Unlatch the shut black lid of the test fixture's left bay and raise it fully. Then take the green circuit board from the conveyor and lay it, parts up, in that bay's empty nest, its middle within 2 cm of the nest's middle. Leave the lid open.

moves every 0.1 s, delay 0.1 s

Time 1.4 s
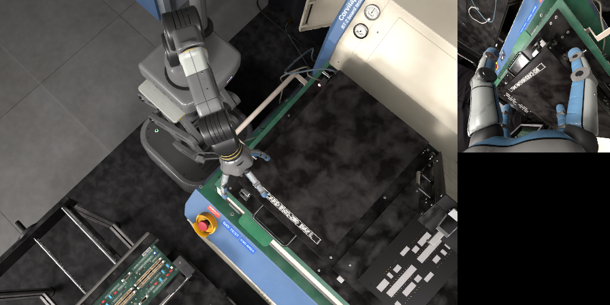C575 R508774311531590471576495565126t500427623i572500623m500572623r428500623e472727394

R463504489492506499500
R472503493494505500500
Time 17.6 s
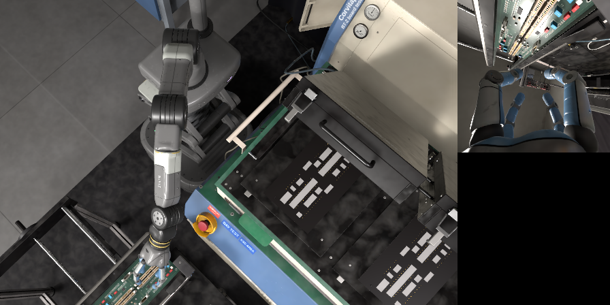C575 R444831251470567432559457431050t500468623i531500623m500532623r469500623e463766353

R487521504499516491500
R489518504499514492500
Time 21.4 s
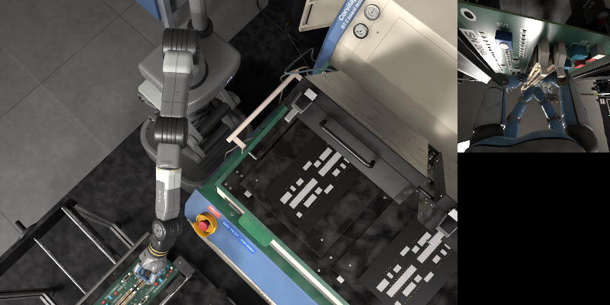C575 R438855250464571439535450421014t500479623i521500623m500506615r495500615e462787348

R500481501
R500476501
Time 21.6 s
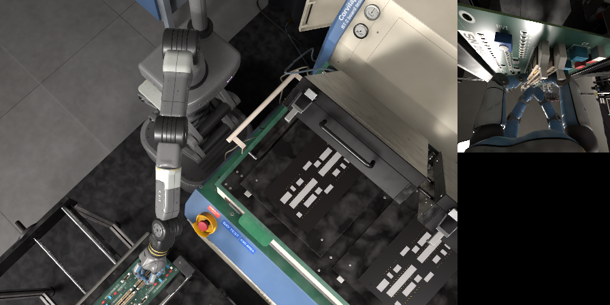C575 R438852250464571439535450421014t500478623i521500623m500506615r495500615e462786348

R500475501
R500473501
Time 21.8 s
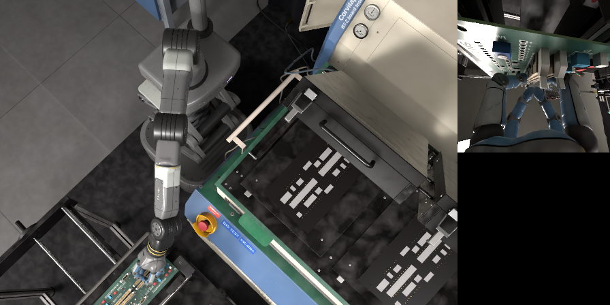C575 R438847250464571439535450421014t500478623i521500623m500506615r495500615e462782348

R500470501
R499463501
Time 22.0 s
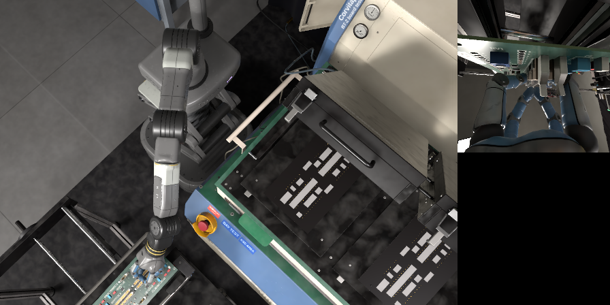C575 R438842250464571439536450421014t500479623i521500623m500506615r495500615e462778349

R500456502
R502452504
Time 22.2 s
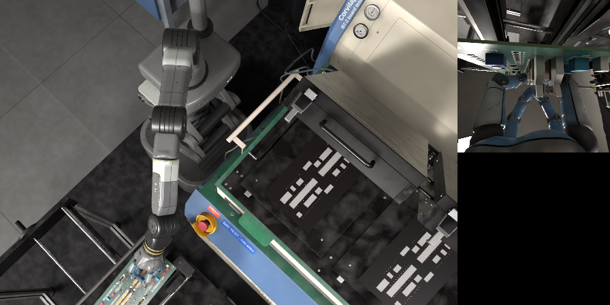C575 R438831250464571439536450421014t500479622i521500623m500506615r495500615e462771351

R506451506500498500500
R513453511500496500500
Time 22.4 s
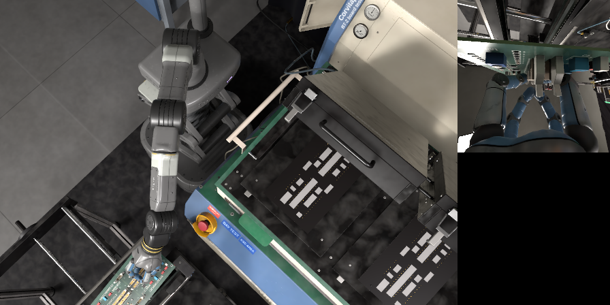C575 R439820251465571439537450421014t500479622i521500623m500506615r495500615e462765353

R519455516499496500500
R524457520499495500500
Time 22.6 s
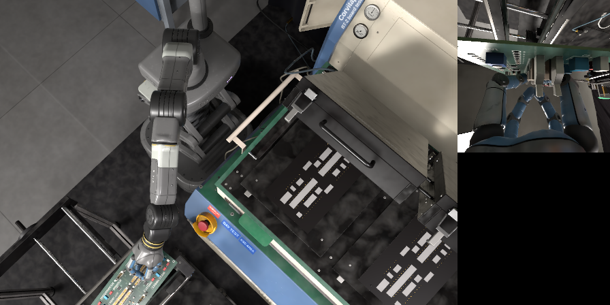C575 R444811255467571438539450423014t500479622i521500623m500506615r495500615e464756357

R528459522500493500500
R530461523500493500500
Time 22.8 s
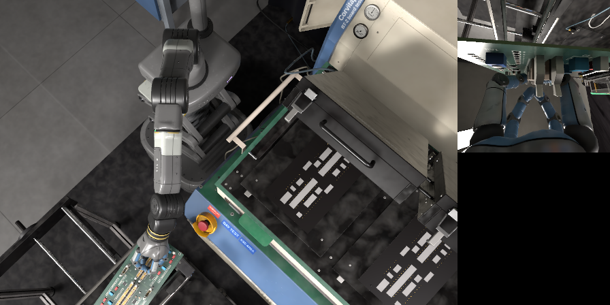C575 R450802259470571436543450425014t500479622i521500623m500506615r495500615e466748363

R532464524500493500500
R534467526501492500500
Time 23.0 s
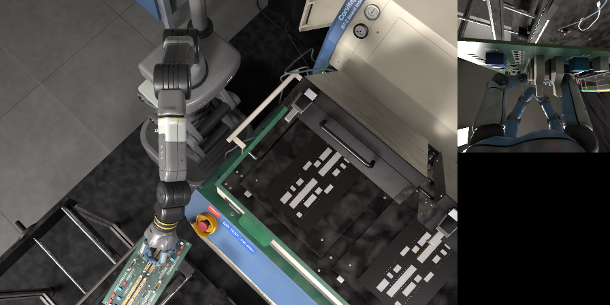C575 R455796263473571435546450427014t500479622i521500623m500506615r495500615e467745366

R536470527501491499500
R538476528501490498500
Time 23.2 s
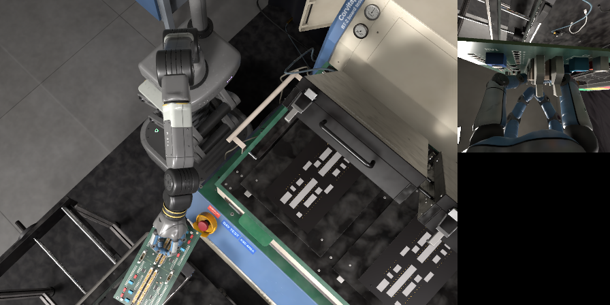C575 R465788270479571433551450430014t500479622i521500623m500506615r495500615e470736376

R540481529501490498500
R541486530501490498500
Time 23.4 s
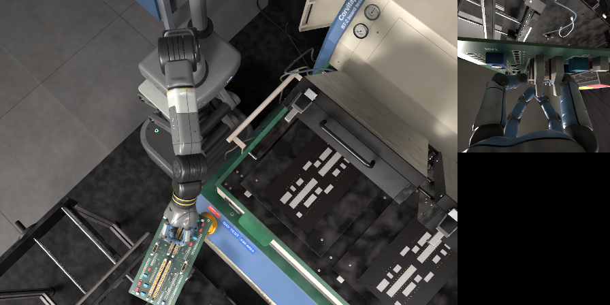C575 R474784276485572432556450434014t500479622i521500623m500506615r495500615e471732382

R542491530501489497500
R543495530502489497500
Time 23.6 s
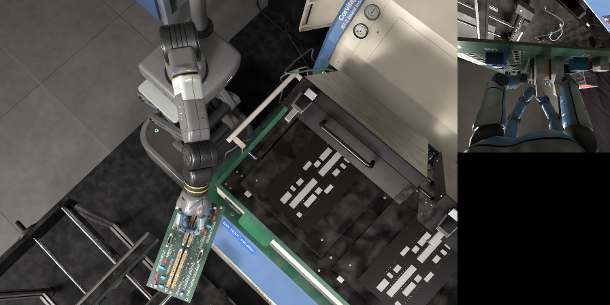C575 R481782281490572432559449437014t500479622i521500623m500506615r495500615e472730385

R544497530502489497500
R544499530502489496500
